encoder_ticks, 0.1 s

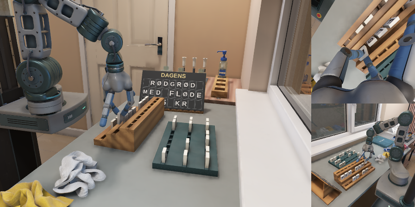R joints 52 -65 -7 137 -10 48 25, 402 -33 126, 1 12 -99, 100 -8 0, 6, tips 0 -11 157, 126 0 136, 0 13 159, -126 0 136. Torso joints 524. Base. Camera 718 -806 449, -21 92 -33, 97 23 1
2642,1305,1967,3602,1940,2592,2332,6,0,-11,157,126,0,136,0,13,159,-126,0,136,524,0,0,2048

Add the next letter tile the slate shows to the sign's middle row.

2641,1307,1978,3614,1938,2568,2334,0,0,-5,153,126,0,136,0,3,155,-126,0,136,524,0,0,2048
